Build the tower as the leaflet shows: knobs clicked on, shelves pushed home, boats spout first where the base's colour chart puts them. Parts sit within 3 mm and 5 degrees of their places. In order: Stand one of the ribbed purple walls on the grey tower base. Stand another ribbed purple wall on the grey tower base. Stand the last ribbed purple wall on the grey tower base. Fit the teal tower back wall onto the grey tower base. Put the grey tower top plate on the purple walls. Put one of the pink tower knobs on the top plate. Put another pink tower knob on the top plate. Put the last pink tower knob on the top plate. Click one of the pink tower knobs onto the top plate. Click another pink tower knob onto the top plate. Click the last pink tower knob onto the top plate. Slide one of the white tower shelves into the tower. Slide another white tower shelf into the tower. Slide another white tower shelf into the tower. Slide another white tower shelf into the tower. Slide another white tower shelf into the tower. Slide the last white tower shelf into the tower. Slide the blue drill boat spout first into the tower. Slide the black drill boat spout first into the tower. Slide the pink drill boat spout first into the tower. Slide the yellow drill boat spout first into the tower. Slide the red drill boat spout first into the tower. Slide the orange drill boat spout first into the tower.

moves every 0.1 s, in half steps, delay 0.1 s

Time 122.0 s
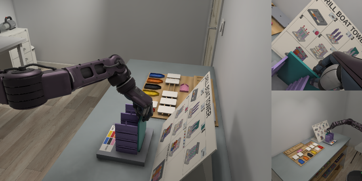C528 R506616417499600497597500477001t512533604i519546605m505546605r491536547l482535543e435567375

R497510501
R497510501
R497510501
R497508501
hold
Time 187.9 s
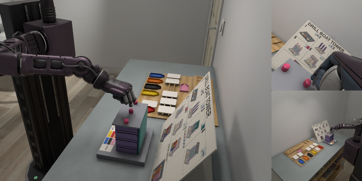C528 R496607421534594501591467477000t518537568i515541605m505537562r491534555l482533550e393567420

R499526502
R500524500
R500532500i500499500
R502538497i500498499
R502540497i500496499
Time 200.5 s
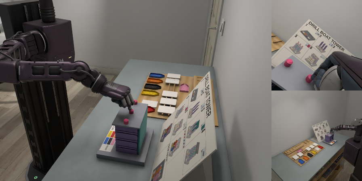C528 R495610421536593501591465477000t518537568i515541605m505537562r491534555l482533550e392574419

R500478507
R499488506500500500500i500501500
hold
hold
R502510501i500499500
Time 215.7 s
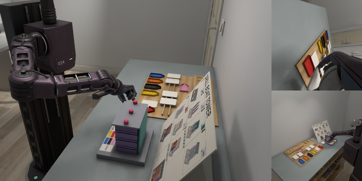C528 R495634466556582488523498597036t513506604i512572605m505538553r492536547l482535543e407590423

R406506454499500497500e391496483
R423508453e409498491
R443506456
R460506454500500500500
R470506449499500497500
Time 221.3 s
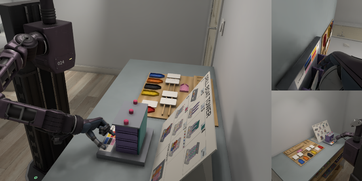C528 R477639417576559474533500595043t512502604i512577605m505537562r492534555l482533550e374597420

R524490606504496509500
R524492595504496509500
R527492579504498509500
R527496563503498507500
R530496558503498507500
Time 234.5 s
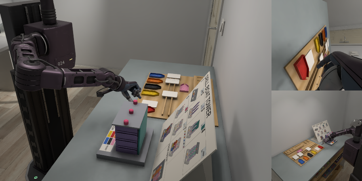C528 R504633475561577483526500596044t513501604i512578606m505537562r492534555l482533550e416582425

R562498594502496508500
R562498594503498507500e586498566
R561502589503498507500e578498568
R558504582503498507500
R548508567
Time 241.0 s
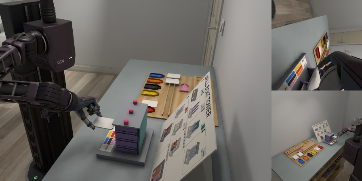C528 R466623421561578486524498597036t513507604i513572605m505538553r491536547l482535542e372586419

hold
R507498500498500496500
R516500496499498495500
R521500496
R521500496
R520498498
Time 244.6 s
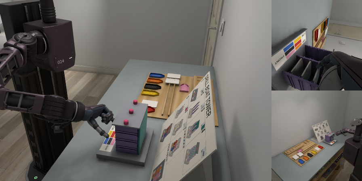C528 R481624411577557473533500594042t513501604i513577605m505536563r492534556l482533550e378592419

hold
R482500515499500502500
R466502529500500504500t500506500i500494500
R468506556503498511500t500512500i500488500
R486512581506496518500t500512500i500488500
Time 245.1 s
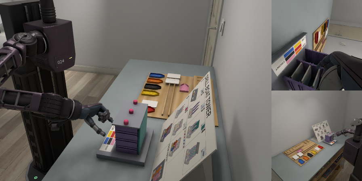C528 R476624414576559472533501594037t513505604i513573605m505536563r492534556l482533550e374591419

R506514590506496520500t500510500i500488500
R518516586506496520500t500509500i500495500
R521512569507496516500t500508500i500495500e535492496
R521508555504498512500t500499500i500496500
R527508559503498514500t500503499i501490498m500500498r500500499l500500499
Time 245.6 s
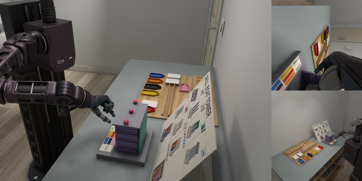C528 R478628435567571478530501595015t513520605i513560605m505536563r491534556l482533550e377589419

R539510571505498515500t500501500i500498500m500501500r500499500l501500500
R551510582506496518500t500507499i500496499m500500499r500500499l500500499
R558508589506496520500t500501500i500501500m500500501r500500501l500500501e597490510
R561504591506496520500t500504499i500496499m500500499r500500499l500500499e600488516
R562502587506498518500t500499501i500503501m500500501r500500501l500500501e602486525
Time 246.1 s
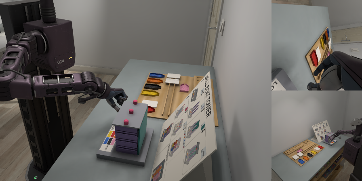C528 R489631454555582483527501596010t513523604i513554604m506536562r492534555l482533550e396587419

R555502578505498515500
R548500567504498512500
R537500555504498509500
R534502549502498508500
R540510557502498508500
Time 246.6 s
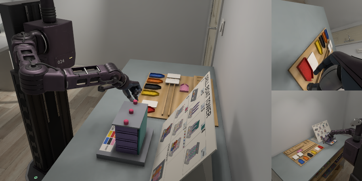C528 R502632472545589488526501597012t513522605i513556605m506536562r492534556l482533550e418585427

R551516571503498511500
R556524581503498514500e578510560
R554526577504498512500e572512563
R541524563504498509500e556514555
R530516544501498505500e538512542
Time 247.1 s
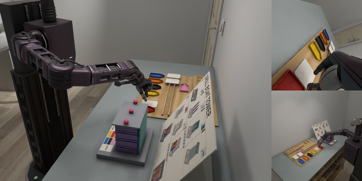C528 R514638490535593491524500597012t513522605i513556605m506536562r492534556l482533550e436588440

R514508523e520504521
hold
hold
R499498502
R501502503
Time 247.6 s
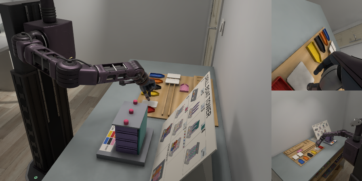C528 R517639494534594492523500597012t513522605i513556605m506536562r492534556l482533550e441589445

R501516503
R502530501500502500500
R502532501
R499524502500500500500
R498514503
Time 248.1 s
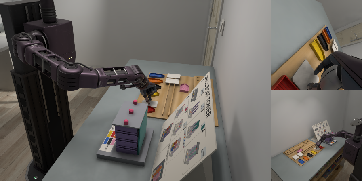C528 R518645494533594492524500597012t513522605i513556605m506536562r492534556l482533550e441592446

hold
hold
Ri499500500
Rt500500499
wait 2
R491502506
R477504519i500501500
R467506527t500500501
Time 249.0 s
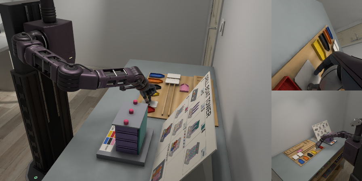C528 R517646494534594492524500597012t512522604i512556605m506536562r492534556l482533550e441593446

R463510529
R464512528
R464514528t502500500
R472514523501498503500t503500500i500503501
hold
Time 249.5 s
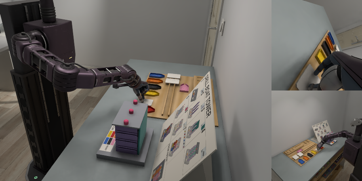C528 R509646501534594492524500597011t510522605i513555605m506536562r492534556l482533550e438592443

R495514504t504500500
Rt504499500i500504501
Rt505499500
hold
Rt505499501i500505501
R498508503
R498496503t505499501
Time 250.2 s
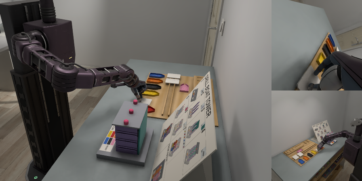C528 R507646502534594493523499597011t511523604i512556605m506536562r492534556l482533550e438592443

R499484502i500504501
R500474500i500501500
R499476502t499500500i500498500
Rt497501500i500497500
Ri500497500
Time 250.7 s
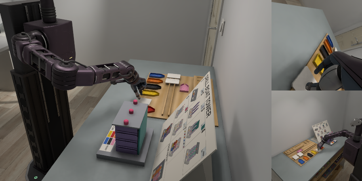C528 R507642502533594493523500597014t515521605i513559606m506536563r492534556l482533550e438589442

hold
hold
R507504497498504499500
R514508492498510499500
R518512490500512500500
R517514492500510500500
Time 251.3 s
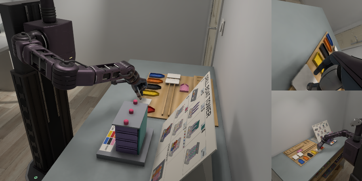C528 R508643501533594491526500597012t513522605i513557606m506536563r492534556l482533550e438589443

R509516496
R504516500
R502510501498502499500
R499506502
Ri500500499
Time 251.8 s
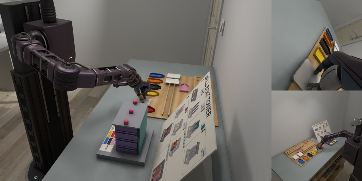C528 R511646500533594489531500595011t512522605i513556606m506536563r492534556l482533550e439591444

hold
Rt501499499
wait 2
Rt501500500i500501500
Rt501504500i501498500m500500498r500500498l501500499
R493502503499496502500m500500497l501500498
R490504505499494502500r500500497
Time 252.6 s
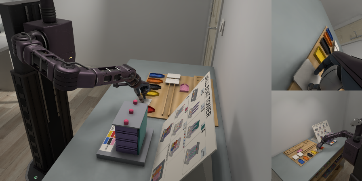C528 R511646500533594489531500595011t512522604i513556605m506537562r492534556l482533550e439591444

R486506508500492500500t500502500i500498500m500500497l500500498
R484506507500492500500t500502500r500500498l500500498
R484508507499492502500t501501500r500501498
R487508506499492502500t501499500
R490508505t501498500r500501500
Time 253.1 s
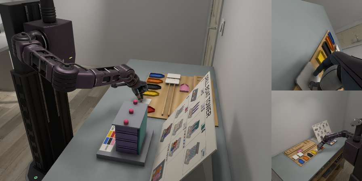C528 R508646501534594491525500597005t512527604i513553604m506537558r492534552l482533547e438592443

Ri500502501m500500501r500500501l500500501
Rt501498501
R499508502m500500502r500500501
Rt501498501i500503501r500500501
R493508503l500500501
R490508505
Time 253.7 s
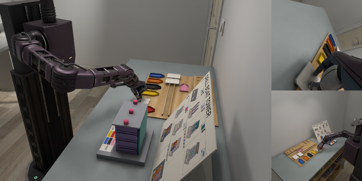C528 R507646502534594492523500597006t512526604i513552605m506536560r492534553l482533548e438592442

R488508504m500500501r500500501
R488508504
R492508502
hold
hold
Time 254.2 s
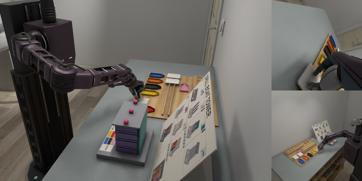C528 R505646502534594492523500597008t512524604i513554605m506536561r492534554l482533549e437592441

R496492502498500499500
R491484504498502496500i500502500
R484484507497504489500t500494501i499506501l501500501
R476492509498504485500t500484501i500515501m499500501r500500501
R476496509496504484500t500479500i500520500m499500502
R476498509496504484500i500516499l500500501e484508488
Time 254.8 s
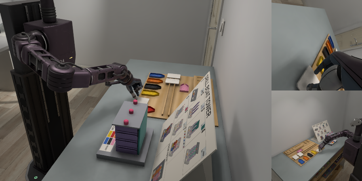C528 R502643503540591490525500597019t512518605i512562606m506536561r492534554l482533549e434590439

R479500508498504485500t500491499e482510487
R481498507498504487500
R490498505498502492500
hold
R501500503500500500500
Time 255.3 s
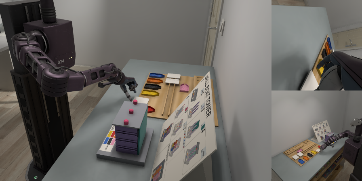C528 R497643504550585486528499596043t513501605i512577605m505536563r492534555l482533550e430593436

hold
R501502503
R506512501
R513522501501498498500
R517526499
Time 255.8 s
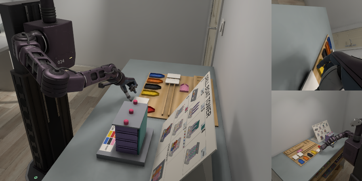C528 R498644504550585486528498596043t513501605i512577605m505536563r492534555l482533550e431593436

R513524498
R506514501
hold
hold
Rt500505500i500493500
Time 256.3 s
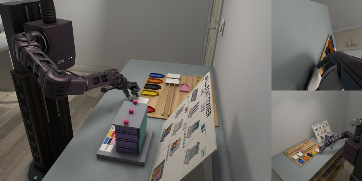C528 R500648504551585488527498596043t513501605i512577605m505536563r492534555l482533550e431596437

Rt500511500i500488500
Rt500511500
R500500500t500502500i501496500m500500499
Rt500506500i501492500m500500498r500500498l500500498
Rt501511500i501488500m501500497
Rr500500498l501500498
Rt501513499i501487499m500500497r500500498l501500498
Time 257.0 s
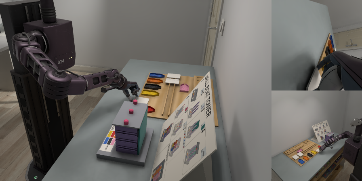C528 R500648504551585488527498596036t513506605i512572605m505537560r492534553l482533548e431596437

Rr500500498
Rm500500497r500500498l500500498
Rr500500498l500500498
hold
Rm500500498r500500498l500500498
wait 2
R502500501m500501498r500501498l500501499
hold
R502502501
R502502501
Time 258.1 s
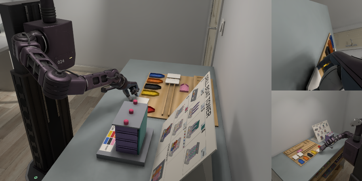C528 R500648504551585488527498596036t513506605i513572605m505538553r492535547l482534543e431596437

Rr499501499l500501499
hold
R502498501
R502490501
R502482501
R497476501
R492472490498500499500
R482468472498500496500
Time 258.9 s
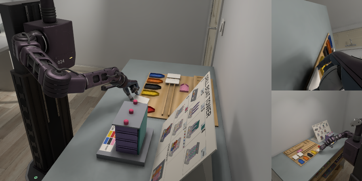C528 R501645503551585487527498596036t513506605i513572605m505538553r491536547l482535542e431594437

R469468451499498495500
R456470426499498495500
R453478420499498495500
R459486433498498496500
R466492444498498496500
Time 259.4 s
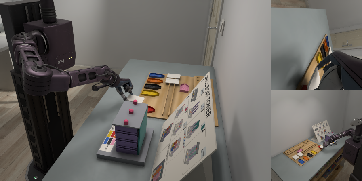C528 R492638488555582487526498596036t513506605i513572605m505538553r491536547l482535542e417587427

R468494445e444476477
R459498433498498496500e428474475
R449500415498498496500e414476476
R446502408498498496500e405488479
R450502413498500496500
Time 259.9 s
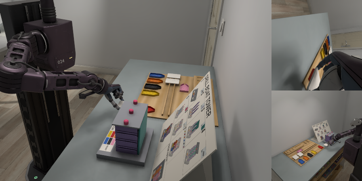C528 R482637470558580486525498597036t513506605i513572605m505538553r491536547l482535542e399581420

R460504427499498497500
R470504442499498497500
R477506442
R478508428498500499500
R481510423498500499500
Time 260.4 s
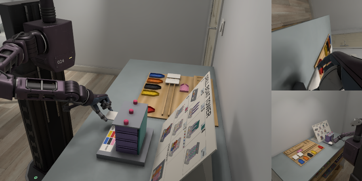C528 R472638451561578487524498597036t513506605i513572605m505538553r491536547l482535542e381584418

R490508433
R498504457498500499500
R502502482
hold
hold
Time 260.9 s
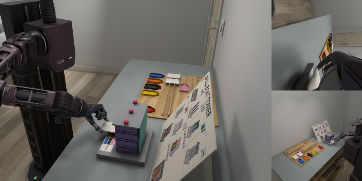C528 R470639436561578486524498597036t513506605i513572605m505538553r491536547l482535542e376587419

hold
hold
R509498501501496498500
R515498498500494496500
R518500497
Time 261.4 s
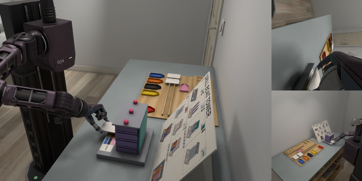C528 R471639436562578487523498597036t513506605i513572605m505538553r491536547l482535542e377587419

R518500497e517498499
R520500498e524496498
R523498497
R524500496499500497500
R524500496498500492500
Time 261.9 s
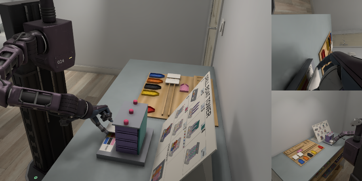C528 R476639435563577488521498598036t513506605i513572605m505538553r491536547l482535542e382588418

R521500496497500486500
R518500497495500485500
R515500498495500485500
R517500499496500484500
R517500499496500484500
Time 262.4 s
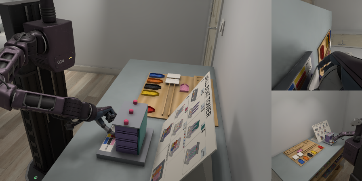C528 R482639434571569486521498598036t513506605i513572605m505538553r491536547l482535542e384591419

R515500498496500484500
R514500499496500484500
R512502500497500486500t500509500i500490500
R507500500t500503500i500497500
Rt500499500i500501500
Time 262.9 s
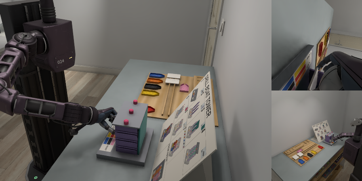C528 R486640433580558485520498598036t513506605i512572605m505538553r491536547l482535542e384596420

R501498503t500497500i500503500
Rt500496500i500504500
hold
Rt500499500m500499503r500499502l500500501
Rm500500505r500498505l500498504
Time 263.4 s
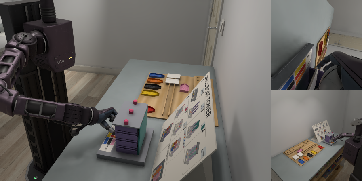C528 R486640433580558484520498598042t513502605i512576605m505538553r491536547l482535542e384596420

R496500502m500500505r500499504l500499503
R478498505497504501500m500500505l501499505
R462498505496508500500m500499504r500500502
R464498490497514501500l501499503
R478500475500518500500m500500502r500500502
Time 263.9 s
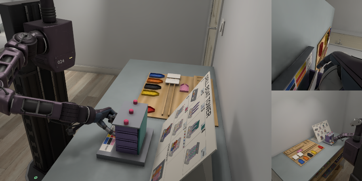C528 R482639433580557481523500597042t513502605i512577605m505537561r491534551l482533548e380595419

R501500472500514500500r500500502l500500501e494490499
R519500481500508500500l500500501
R526498488r500500502
R522500495
R512500500
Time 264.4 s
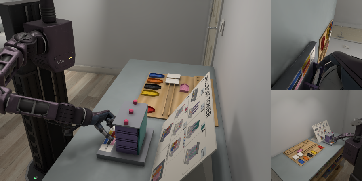C528 R483640427578557474533500595042t513502605i512577605m505537562r491534554l482533550e380593419

hold
R501498503
hold
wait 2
R481498512
R464498525501502503500t499499500i500501500
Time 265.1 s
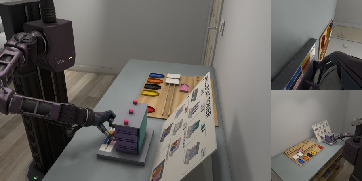C528 R484640427578557474532500595042t513502605i512577605m505537562r491534555l482533550e381594419

R469496540501502505500
R491492553503500507500t500499500
R511492558503500507500e525464494
R525494560504502509500
R537492567505502510500
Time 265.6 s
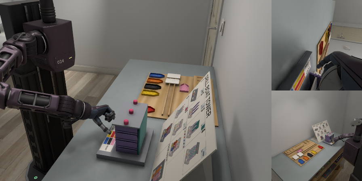C528 R480639437575561474533499594043t513501605i512577605m505537562r491534555l482533550e379588418

R545490576507500511500
R555490583506502513500e642376533
R562492582505502515500e652372558
R570496578504504516500e639412571
R573500580507504516500e616458571
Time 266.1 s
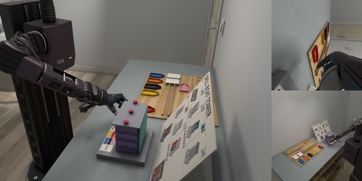C528 R492637456568569476535498594043t513501605i512578605m505537562r491534555l482533550e409563425

R576504575505504515500e597486564
R577506570506502513500e582508557
R567506559505502510500e563518546
R550504545503502507500
R529500529502500504500
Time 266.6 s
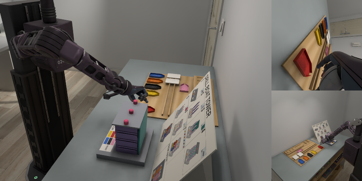C528 R511639474557579478538498593043t513501605i512578605m505537562r491534555l482533550e433559441

R511498513
hold
R499500502
hold
B499505504
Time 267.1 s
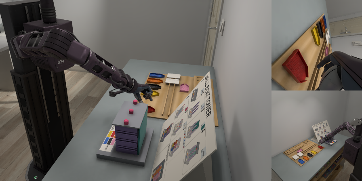C528 R515639477556580479538498593043t513501605i512578605m505537562r491534555l482533550e436561443

B495517515
B491532528
B487544538
B485550543
B486548541
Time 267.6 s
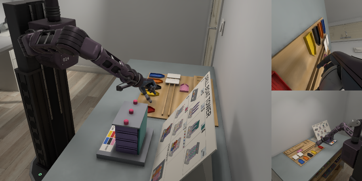C528 R523639498557580483531498595043t513501605i512578605m505537562r491534555l482533550e447561459

B489539534
B493525522
hold
hold
hold
